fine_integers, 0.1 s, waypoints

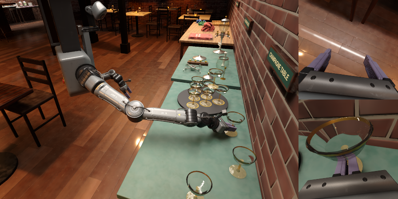R 672 -784 776, 86 -32 -39, -35 -94 0, 9. L 468 255 530, 42 -25 -87, -54 -84 -2, 94. Base. Camera -103 -1234 1450, 40 75 -53, 88 -48 -1
67169,-78429,77635,24299,-4401,16009,898,46805,25496,53037,28076,-8329,7447,9400,0,0,0

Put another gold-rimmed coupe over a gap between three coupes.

66862,-74837,83635,24863,-3248,16384,30,46863,25475,53012,28074,-8327,7451,9400,-12,-6,-1
